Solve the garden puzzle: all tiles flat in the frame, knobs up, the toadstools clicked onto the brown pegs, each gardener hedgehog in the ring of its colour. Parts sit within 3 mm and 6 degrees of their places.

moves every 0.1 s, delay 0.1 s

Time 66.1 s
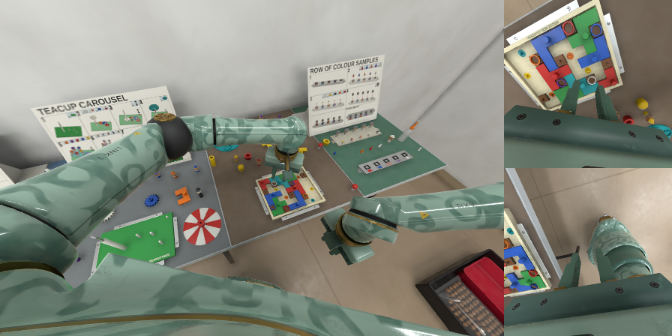C554 R553631276500600500534500406028e618546268 L524629333499600500404499528028e455562314

B472538471
B470541470
B469543469
L499499500 B470541470
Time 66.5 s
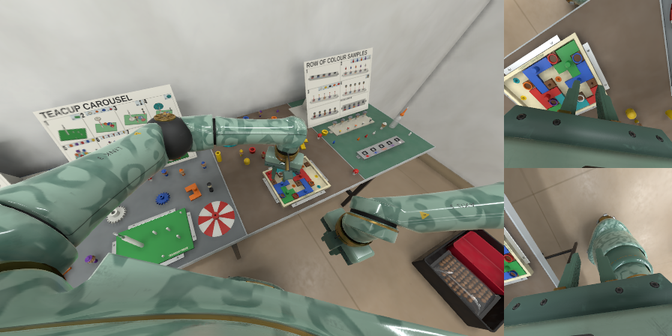C554 R553631276500600500534500406028e620546271 L524629333499600500404499528028e457562315

B471540471
B474536474
B477531477
B482525481
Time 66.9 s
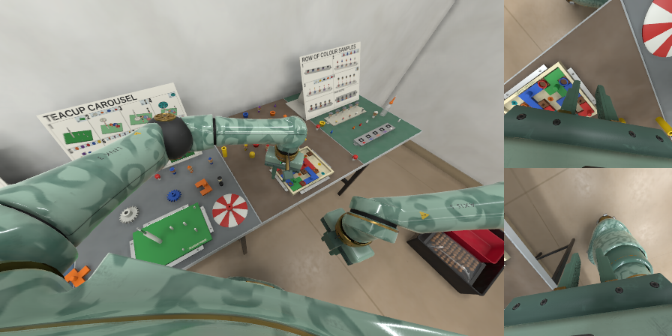C553 R553631276500600500534500406028e620546270 L524629333499600500404499528028e457562315

B486519486
B492511492
hold
hold
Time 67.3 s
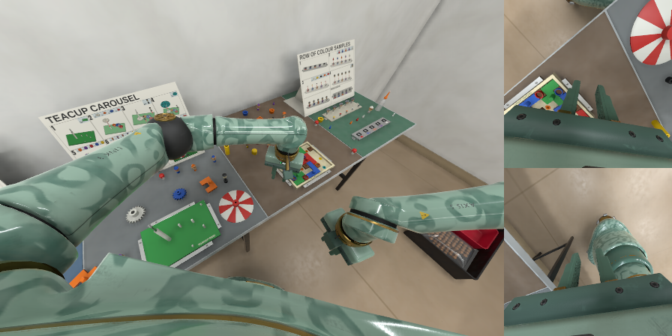C553 R553631276500600500534500406028e619546269 L525629333499600500404499528028e456562314

hold
hold
hold
hold
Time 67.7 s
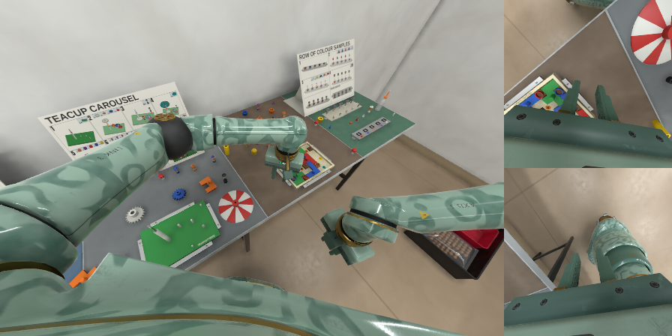C553 R553631276500600500534500406028e619546268 L524629333499600500404499528028e456562314

hold
L488500498
L474500496500501499500
L460500495
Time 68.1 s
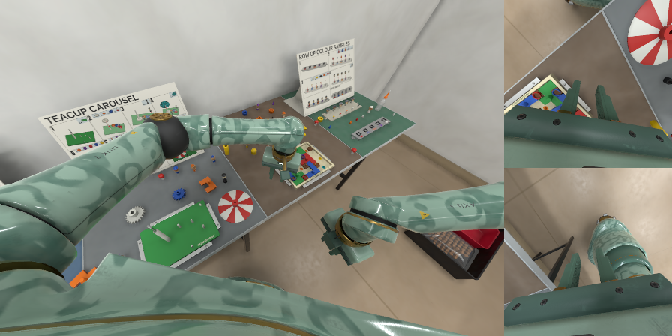C554 R553631276500600500534500406028e618546268 L519629332500600500404500529028e449562315

L450500493500502500500
L443500492499502500500
L440500491499502500500
L439500491499502500500
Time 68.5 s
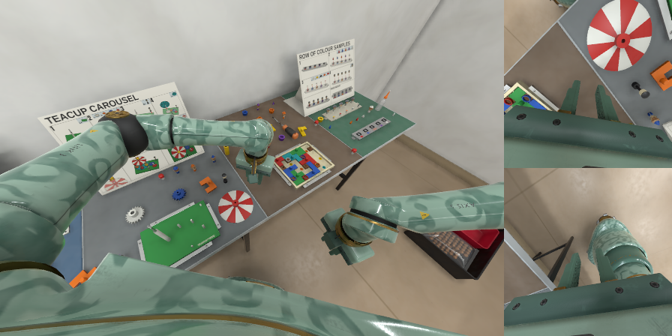C554 R553631276500600500534500406028e619546268 L496629329501600501405500531028e425561315

L439501491499502501500
L438501491499502501500
L438501491499502501500
L438500491499502501500
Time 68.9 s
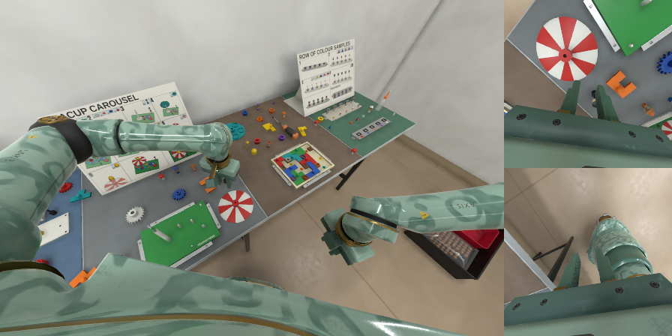C554 R553631276500600500534500406028e619546268 L472629326501600501406500534028e407560309

L438500491499502500500
L438500491499502500500
L439500491500502501500
L439500491500502501500
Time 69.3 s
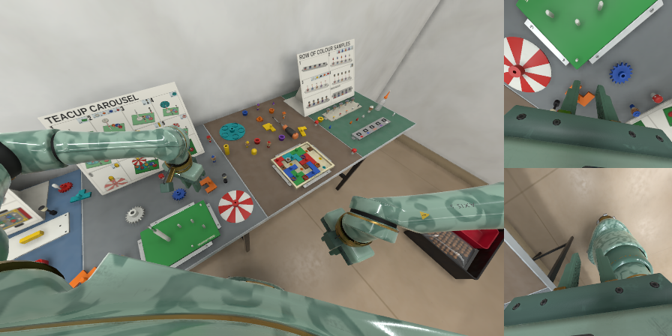C554 R553631276500600500534500406028e619546268 L446629323501600500407501537028e385556294

L439500491499502500500
L439500491499502500500
L439500492500502501500
L440500492500502501500
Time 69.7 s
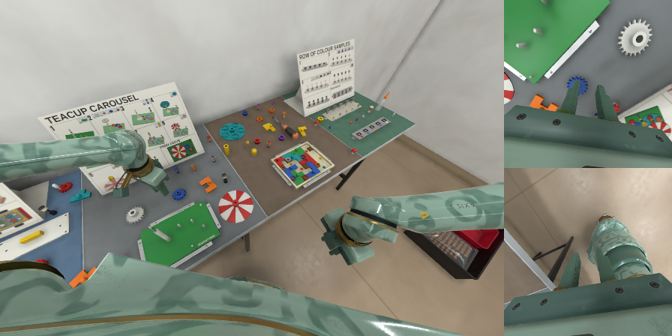C554 R553631276500600500534500406028e619546268 L419629319500600500408500540028e370549276

L440500492500502500500
L439500494500502500500
L439500497499502500500
L440500500499502500500
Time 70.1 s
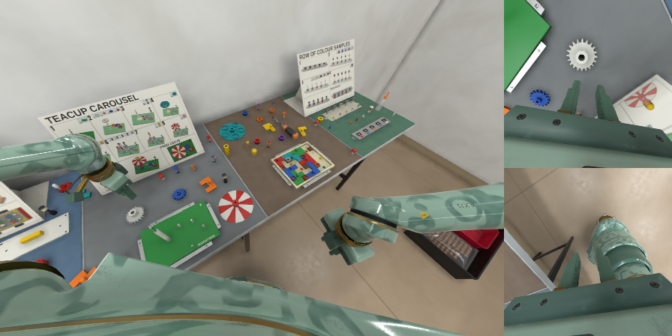C553 R553631276500600500534500406028e619546268 L392630317500600500410500543028e364541261

L439500503500502500500
L440500506500503500500
L440499508
L442500510501502501500
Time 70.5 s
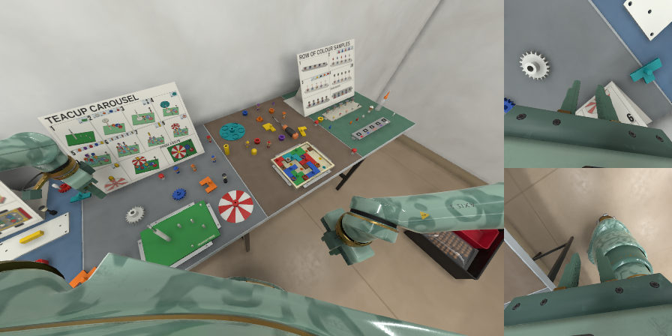C553 R553631276500600500534500406028e619546268 L366630319501600499411501546028e363538256

L445502510501502501500
L453506509500502501500
L462509507500502501500
L477513504
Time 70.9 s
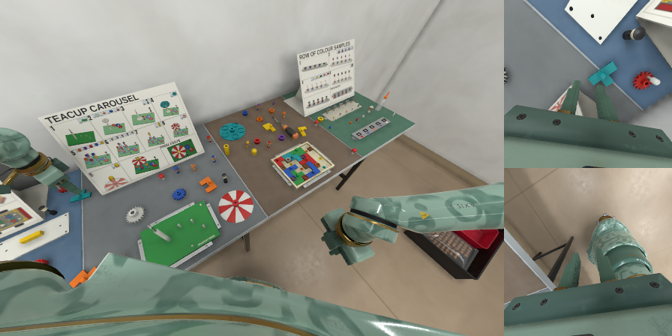C554 R553631276500600500534500406028e619546268 L343632323501600500412501548028e364542261

L489515502
L497510501
L500504500
hold
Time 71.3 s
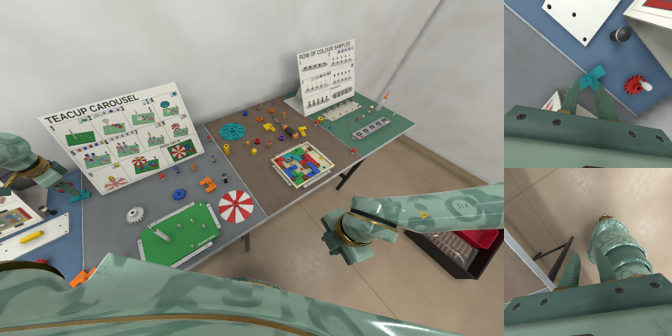C554 R553631276500600500534500406028e619546268 L338637324500600500413500548028e366546266

hold
L498508500500501500500
L497516499
L498516499
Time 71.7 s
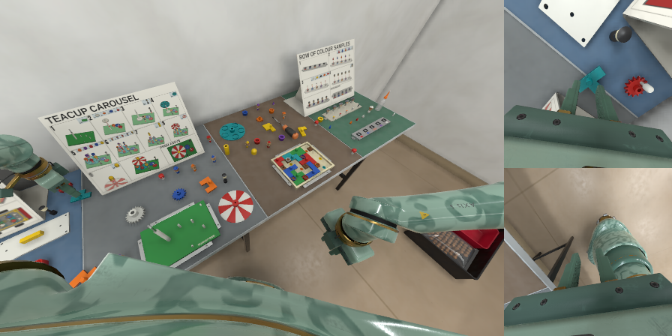C553 R553631276500600500534500406028e619546268 L338639324500600500413500549028e366547267

L499512500
L500506500
hold
hold
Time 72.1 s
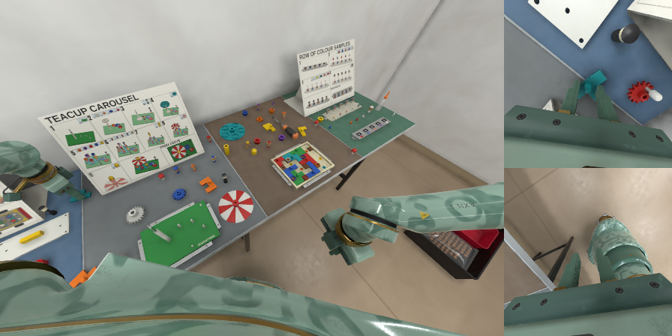C554 R553631276500600500534500406028e619546268 L337644324500600500413500549028e368551270

L500499499500500500492
L500500500
hold
hold
hold
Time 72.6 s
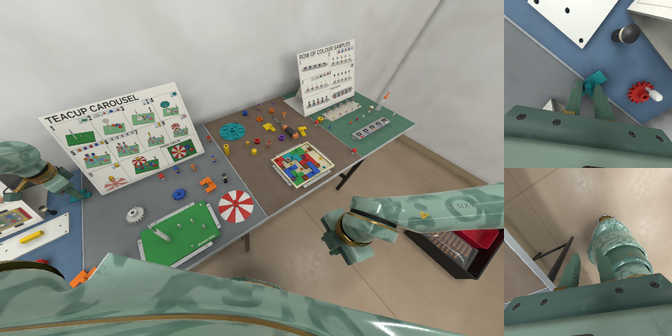C554 R553631276500600500534500406028e619546268 L337644324500600500413500549020e368551270

L500499499500500500480
hold
hold
hold
L500494500
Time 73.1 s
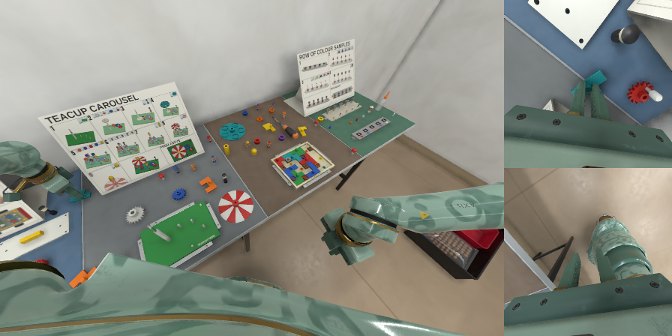C554 R553631276500600500534500406028e619546268 L337644324500600500413500549011e368551270

L500483500
L504472496
L512465490
L522468481
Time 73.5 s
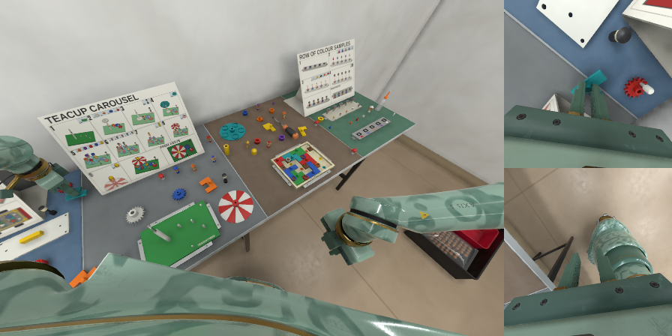C554 R553631276500600500534500406028e619546268 L339635322500600500413499549011e365543263

L533479471e490476462
L540490466e493482462
L541496466
L537499468
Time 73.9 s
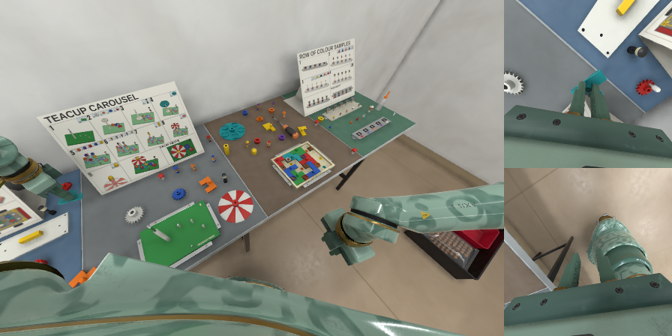C554 R553631276500600500534500406028e619546268 L351627312499600501413499549011e362536250

L532501472
L526500478
L519499483
L512499489
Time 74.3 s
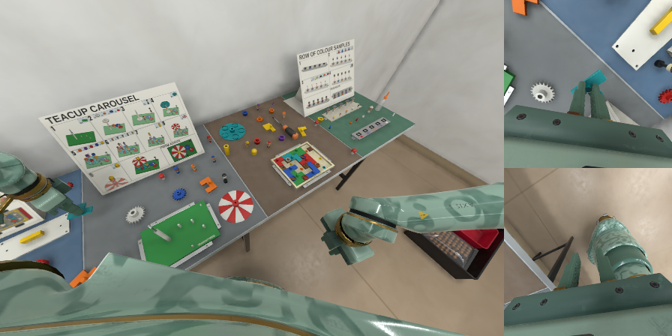C554 R553631276500600500534500406028e619546268 L366627300500600500413500549011e362530240

hold
hold
hold
B501499500
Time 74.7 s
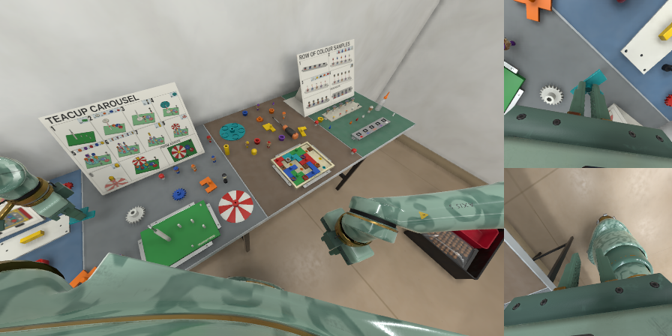C554 R553631276500600500534500406028e619546268 L368627298500600500413500549011e362530239

B503497500
L501500500 B506493499
B510489498
B514486498
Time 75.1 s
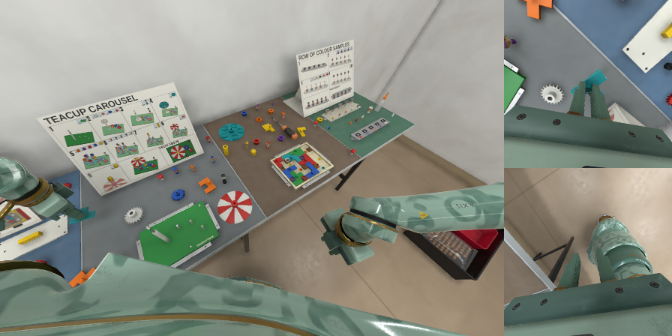C553 R553631276500600500534500406028e619546268 L368627298500600500413500549011e362530240

B518483498
B521479498
B523476498
B525474497
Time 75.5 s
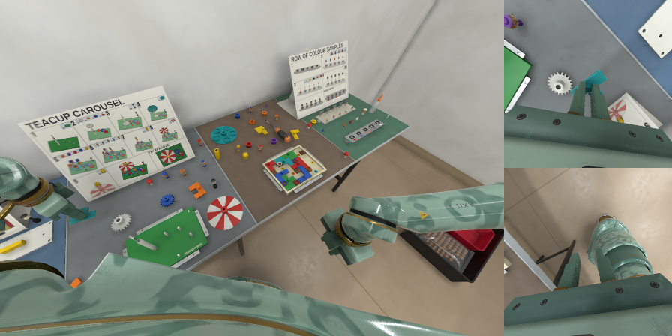C554 R553631276500600500534500406028e619546268 L368627298500600500413500549011e362530239

B527472497
B530469497
B532467496
B532467496
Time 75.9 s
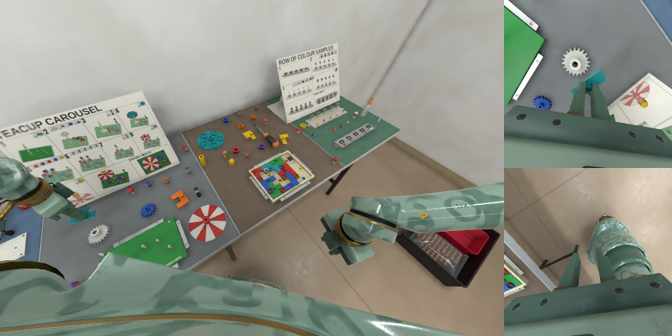C554 R553631276500600500534500406028e621546269 L368627298500600500413500549011e364530241

B533466496
B534465496
B534466496
B533466496
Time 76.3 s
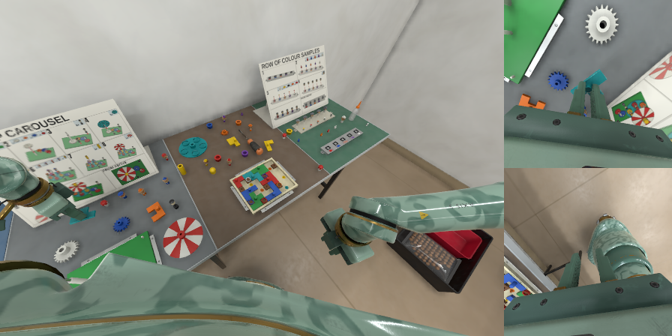C553 R553631276500600500534500406028e619546268 L368627298500600500413500549011e362530239

B532467497
B531468497
B529470497
B527472497
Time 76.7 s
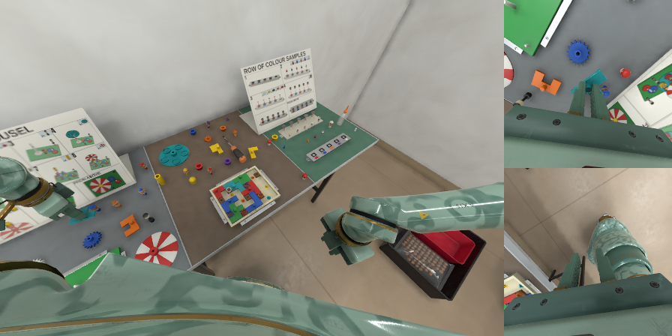C554 R553631276500600500534500406028e619546268 L368627298500600500413500549011e362530239

B525474497
B523476497
B519480498
B516484498
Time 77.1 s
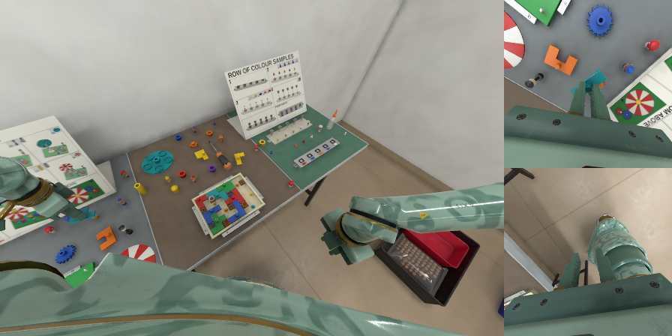C554 R553631276500600500534500406028e618546268 L368627298500600500413500549011e362530239

B513487498
B510490499
B506494500
B502498500
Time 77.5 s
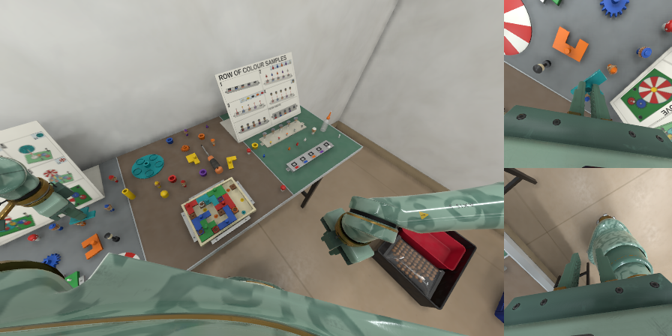C554 R553631276500600500534500406028e619546268 L368627298500600500413500549011e362530239

hold
hold
hold
hold
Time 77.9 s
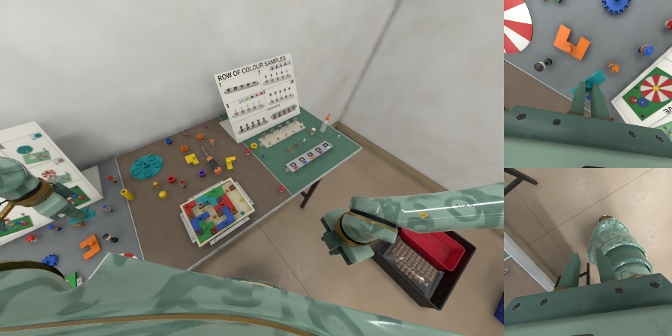C553 R553631276500600500534500406028e619546268 L368627298500600500413500549011e362530239

L512500501500499500500
L526500502
L540500503500498501500
L551500504500497500500
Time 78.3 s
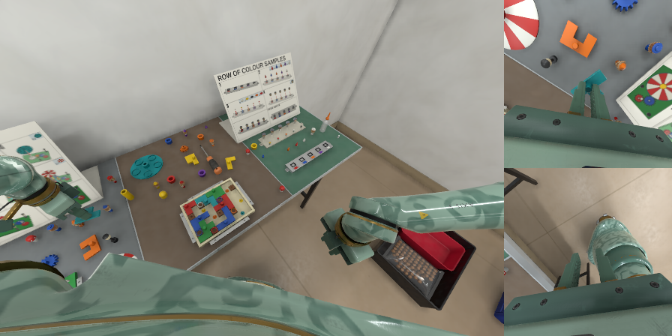C553 R553631276500600500534500406028e619546268 L374627298500600500412500548011e362530241

L559500504500497500500
L561500505500497500500
L562500505500497500500
L563500506500497500500
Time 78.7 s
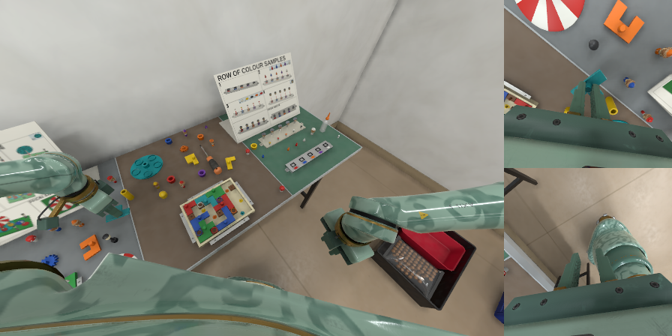C553 R553631276500600500534500406028e619546268 L398627300500600500410500544011e362534250

L563500506500496500500
L562500505500496499500
L562500505500497499500e523529549
L563500505500497500500e531529553
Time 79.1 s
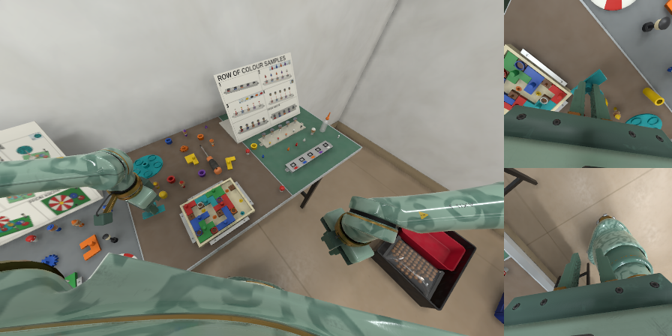C554 R553631276500600500534500406028e619546268 L429628302500600500408500539011e369550274

L563499505501496500500e538526553
L563500505501496499500
L562500505500497499500
L563500504500497500500
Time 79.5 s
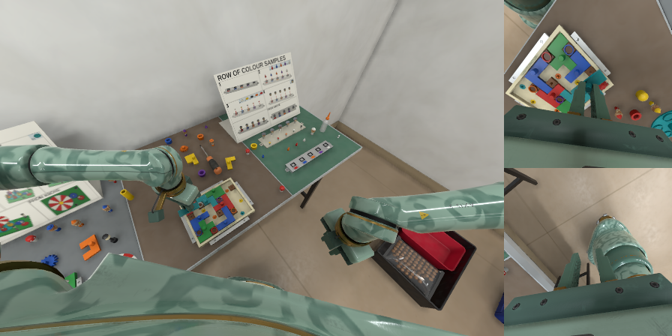C554 R553631276500600500534500406028e619546268 L453627304500600500406500535011e383558291

L562500504501497500500
L558501504501497499500
L550504504500497499500
L540509503500497499500
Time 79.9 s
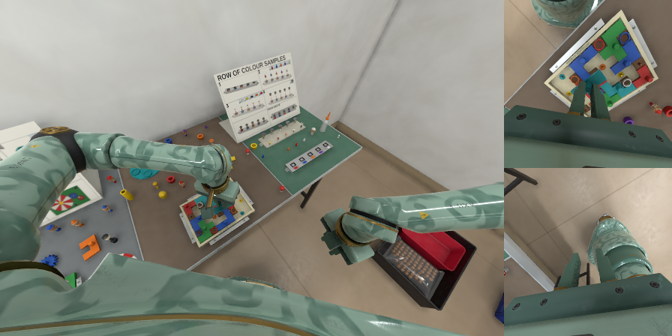C554 R553631276500600500534500406028e618546268 L479628306499600500405499530011e407564307

L524515501
L510518500
L502511500
L499504500
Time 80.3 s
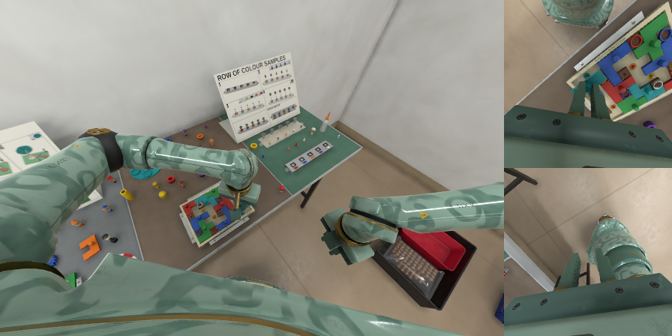C554 R553631276500600500534500406028e618546268 L491634307500600500404500528011e419569310

hold
hold
hold
L500502499
L500504499
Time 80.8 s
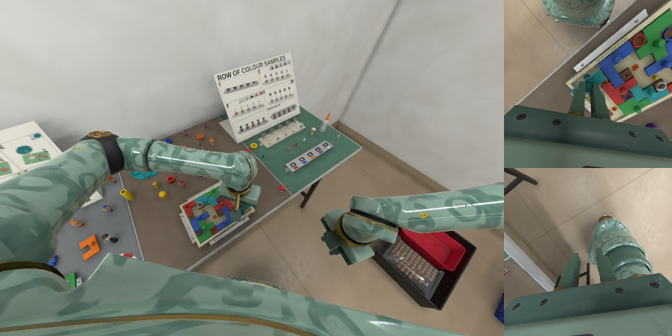C554 R553631276500600500534500406028e619546268 L491635307500600500404500528011e419570310

L500505499
L500505499
L501505499
L501505499
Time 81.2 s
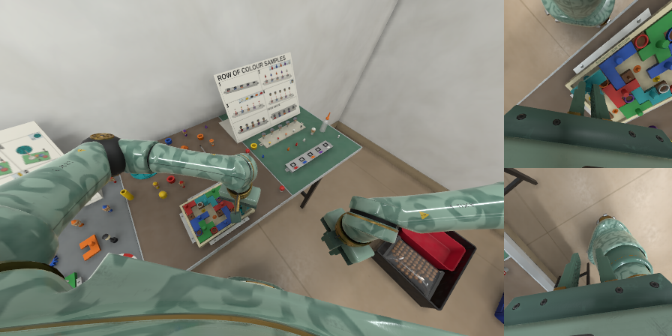C554 R553631276500600500534500406028e619546268 L491637307500600500404500528011e419572309

L500505499
L500505499
L500505499
L500505499
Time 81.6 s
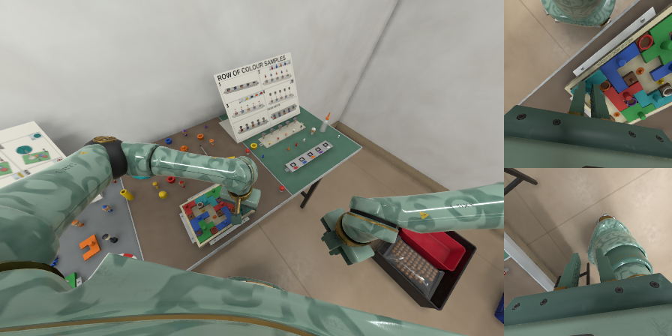C554 R553631276500600500534500406028e619546268 L491639306500600500404500528011e420573309

L500505500500501500500
L500505500
L500504499
L500502499
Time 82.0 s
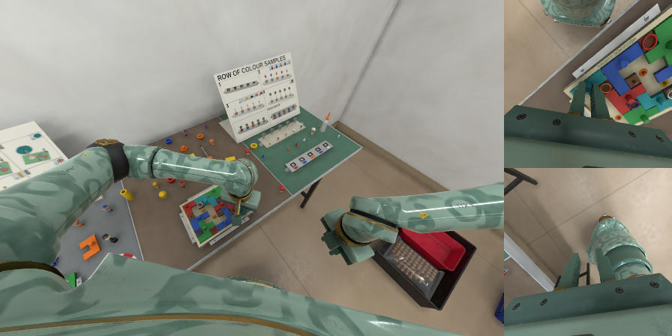C554 R553631276500600500534500406028e619546268 L491642306500600500404500529011e420574308

hold
hold
L500500500500500500500
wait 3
L500500500500500500510
L500500500500500500507
hold
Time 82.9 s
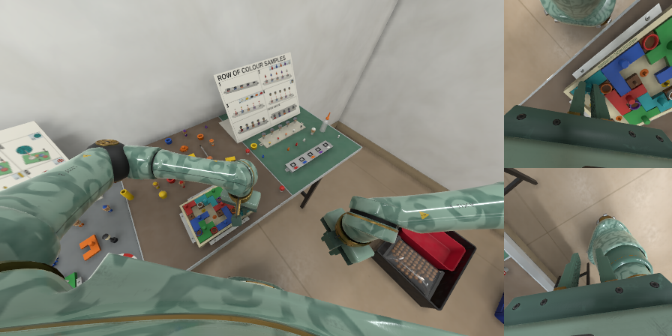C554 R553631276500600500534500406028e619546268 L491642307501600500404501529021e420574308

hold
L500496500
L499485500500500501500
L495476505500502501510
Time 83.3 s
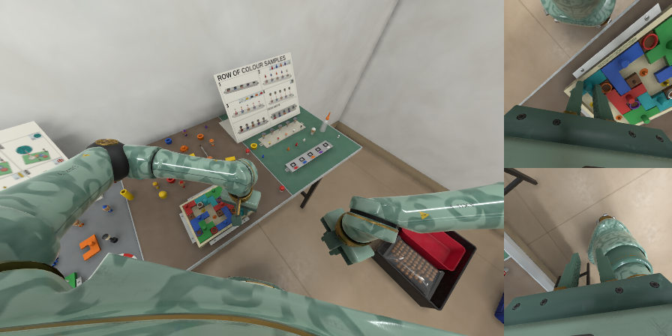C554 R553631276500600500534500406028e619546268 L491639307500600500404500529018e420572309

L484475517500508500500
L472479530500513500500
L464488538499516500500
L461496542499517500500
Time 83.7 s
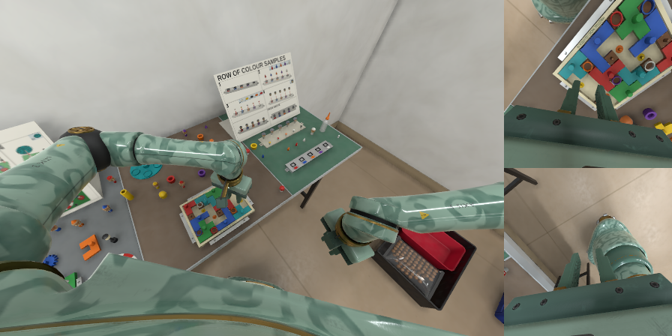C554 R553631276500600500534500406028e619546268 L483631316500600500409500542028e413566309

L459499544500517501500
L459500544500517501500
L459500544500517500500
L459499544500517500500
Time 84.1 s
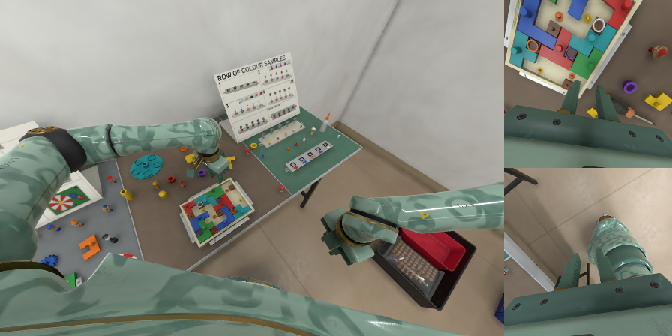C554 R553631276500600500534500406028e619546268 L463631338500600500425500566028e400563304

L459499544500517500500
L460500544500517500500
L461500542500517500500
L464501539501516500500
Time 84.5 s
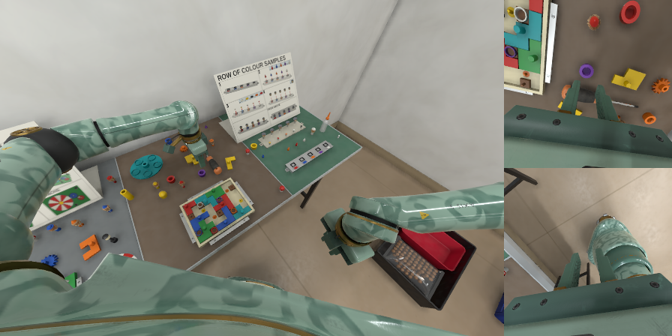C554 R553631276500600500534500406028e619546268 L448630355500600499442501581028e398562303

L469504534501513500500
L477509526501510500500
L487514515501507501500
L494515506501504501500
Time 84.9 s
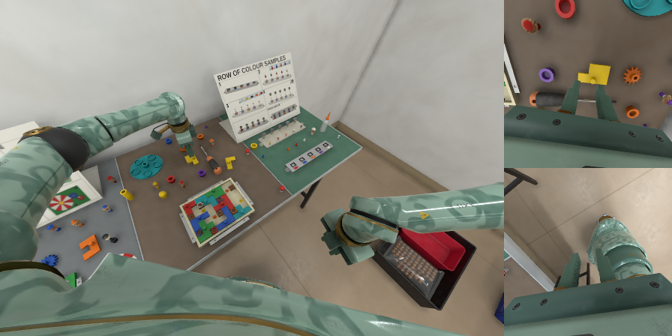C554 R553631276500600500534500406028e619546268 L435633368500600499457501590028e402563305

L499509501
hold
hold
hold
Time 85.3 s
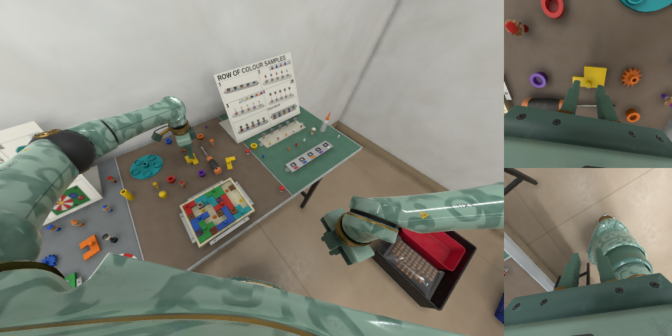C554 R553631276500600500534500406028e619546268 L434637369500600500459500591028e404565305

L502507502
L504515504
L504516502
L501511500500500500492
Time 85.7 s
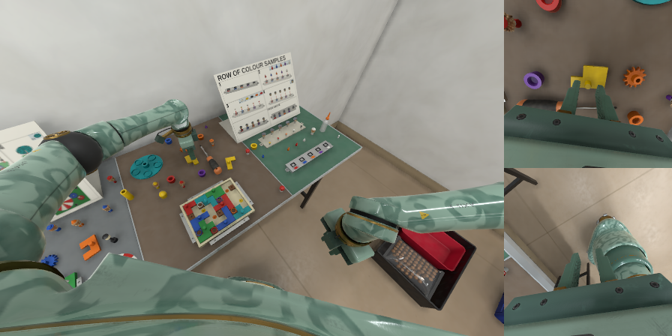C554 R553631276500600500534500406028e619546268 L435641370500600500459500591028e406567306

L500505500
hold
L500500500
L500500500500500500480
